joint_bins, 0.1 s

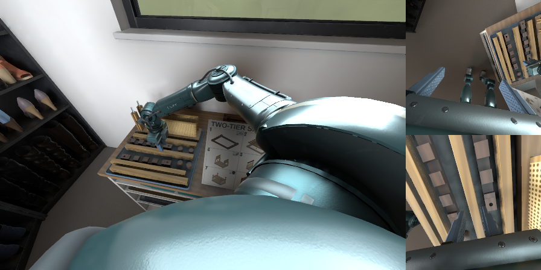R joints 84 28 -114 72 -86 63 7, 536 -185 81, 0 0 -100, 60 -80 0, 30. L joints 121 28 -107 73 116 -97 43, 527 169 436, 0 0 -100, 0 -100 0, 110. Torso joints 424. Base. Head -42 47. Camera 89 -53 612, 51 -46 -73, -67 -74 0

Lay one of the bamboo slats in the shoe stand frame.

125 122 130 118 130 129 124 70 128 128 128 128 128 128 128 255 128 128 128 128 128 128
